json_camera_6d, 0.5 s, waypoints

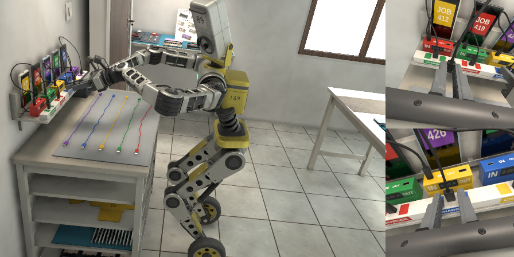R -565 -197 1569, -95 26 14, 1 -45 89, 26. L -465 -168 1370, -95 27 14, 0 -45 89, 11. Base. Camera 792, 13 -89 -45
{"right": {"position": [-0.565, -0.197, 1.569], "rotation": [-0.298, -0.853, -0.428, 0.006, -0.451, 0.893], "gripper": 0.026}, "left": {"position": [-0.465, -0.168, 1.370], "rotation": [-0.301, -0.852, -0.428, 0.003, -0.450, 0.893], "gripper": 0.011}, "base": [0.000, 0.000, 0.000]}

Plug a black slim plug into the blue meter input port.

{"right": {"position": [-0.517, -0.215, 1.577], "rotation": [-0.298, -0.854, -0.427, 0.007, -0.449, 0.893], "gripper": 0.026}, "left": {"position": [-0.475, -0.188, 1.403], "rotation": [-0.301, -0.852, -0.428, 0.003, -0.450, 0.893], "gripper": 0.000}, "base": [0.000, 0.000, 0.000]}
